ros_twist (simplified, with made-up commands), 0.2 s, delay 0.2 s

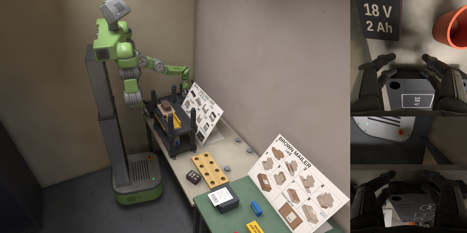R 161 191 749, 31 6 -95, -22 98 0, 54, tips 19 -35 146, 18 35 146, -18 36 146, -18 -35 146. L 564 380 754, 0 -1 -100, 21 -98 1, 55, tips 18 36 147, 18 -35 147, -18 -35 147, -18 35 147. Base. Camera 99 -1495 2022, 15 77 -62, 98 -21 -3

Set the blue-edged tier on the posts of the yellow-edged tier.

right_twist: {linear: {x: 0.022, y: 0.008, z: -0.001}, angular: {x: -0.01, y: 0.01, z: 0.01}}
right_gripper: {position: 0.054}
right_thumb: {thumb_x: 0.000, thumb_y: 0.000, thumb_z: 0.000}
right_index: {index_x: 0.000, index_y: 0.000, index_z: 0.000}
right_middle: {middle_x: 0.000, middle_y: 0.000, middle_z: 0.000}
right_ring: {ring_x: 0.000, ring_y: 0.000, ring_z: 0.000}
left_twist: {linear: {x: -0.025, y: -0.006, z: 0.003}, angular: {x: 0.00, y: 0.00, z: 0.00}}
left_gripper: {position: 0.056}
left_thumb: {thumb_x: 0.000, thumb_y: 0.000, thumb_z: 0.000}
left_index: {index_x: 0.000, index_y: 0.000, index_z: 0.000}
left_middle: {middle_x: 0.000, middle_y: 0.000, middle_z: 0.000}
left_ring: {ring_x: 0.000, ring_y: 0.000, ring_z: 0.000}
cmd_vel: {linear: {x: 0.000, y: 0.000}, angular: {z: 0.00}}
